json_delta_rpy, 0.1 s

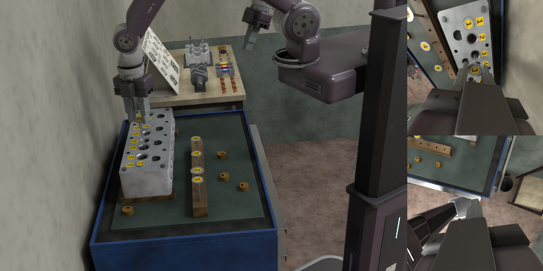R 343 160 272, 2 40 -92, 100 -4 0, 0. L 202 617 208, 0 0 -100, 75 66 0, 32. Base. Camera -854 950 736, 78 -39 -48, -48 -87 -8

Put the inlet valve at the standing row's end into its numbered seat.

{"left": {"position": {"x": -0.2, "y": 0.0, "z": -7.8}, "grip": 0.24}}
